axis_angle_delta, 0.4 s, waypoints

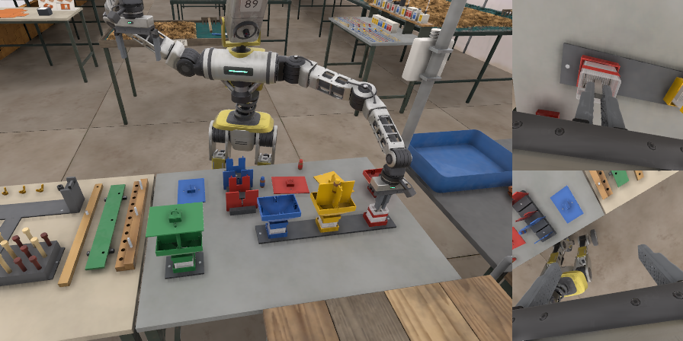R 301 -300 1317, 0 0 -100, 0 -100 0, 110. L 456 573 889, 0 0 -100, 29 -96 0, 11. Base. Camera 1296 199 1651, -79 -8 -61, -12 99 3

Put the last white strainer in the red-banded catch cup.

right position: 0.0 0.0 0.0
left position: 0.0 0.0 -2.0; rotation: 0.85 -0.48 -0.21 0.1; gripper: 0.9
base: 0.0 0.0 0.0
